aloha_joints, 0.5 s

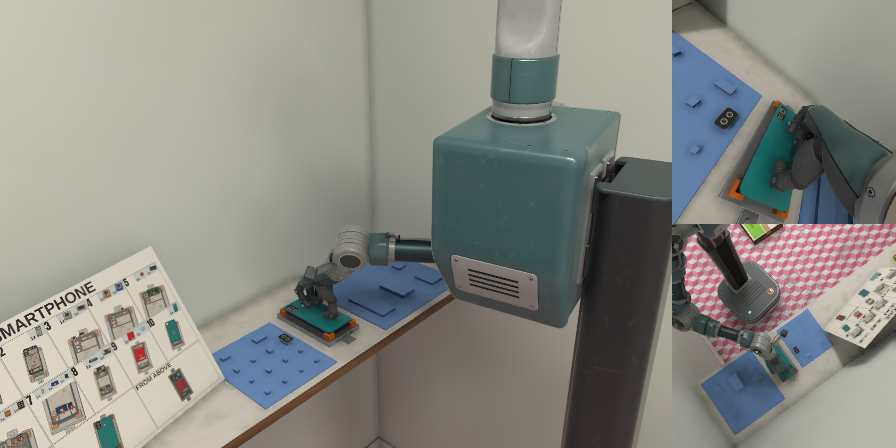R joints 14 31 -29 94 10 -63 42, 546 -207 875, 0 0 -100, 98 -18 0, 28, tips 16 17 106, 16 77 107, 6 44 75, -10 40 66, -21 39 60. Torso joints 860. Base. Camera -189 711 1630, 54 -74 -41, -82 -57 -5
[0.248, 0.548, -0.503, 1.637, 0.179, -1.096, 0.739, 0.29, 0.016, 0.017, 0.106, 0.016, 0.077, 0.107, 0.006, 0.044, 0.075, -0.010, 0.040, 0.066, -0.021, 0.039, 0.060, 0.860, 0.000, 0.000, 0.000]

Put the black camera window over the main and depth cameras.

[0.245, 0.554, -0.498, 1.665, 0.179, -1.117, 0.741, 0.31, 0.016, 0.016, 0.107, 0.016, 0.077, 0.107, 0.007, 0.044, 0.074, -0.010, 0.040, 0.067, -0.021, 0.039, 0.059, 0.860, 0.000, 0.000, 0.000]
